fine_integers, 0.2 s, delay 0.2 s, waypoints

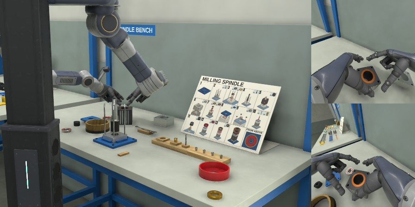R 578 -226 965, -8 70 -71, 99 11 0, 96, tips 15 -12 123, 24 104 125, 6 106 126, -10 40 66, -21 39 60. L 573 -179 966, 8 -70 -71, -99 -11 0, 96, tips 15 12 123, 24 -105 124, 6 -106 125, -10 -40 67, -21 -39 59. Base. Camera -1278 -522 1382, 97 8 -22, 9 -100 1
57785,-22609,96496,-16479,-18385,-6856,9600,1510,-1247,12293,2397,10355,12506,602,10635,12569,-970,3986,6603,-2148,3909,5974,57259,-17936,96552,18702,-16776,7713,9600,1511,1227,12300,2393,-10540,12434,612,-10619,12530,-984,-3970,6655,-2096,-3872,5948,0,0,0

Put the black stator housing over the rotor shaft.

57785,-22609,93496,-16548,-18403,-6850,9600,1548,-1229,12362,2409,10561,12488,600,10655,12566,-969,3971,6602,-2133,3910,5982,57259,-17936,93552,18706,-16777,7710,9600,1505,1201,12308,2260,-10566,12423,616,-10620,12530,-985,-3986,6673,-2070,-3869,5943,-10,8,1
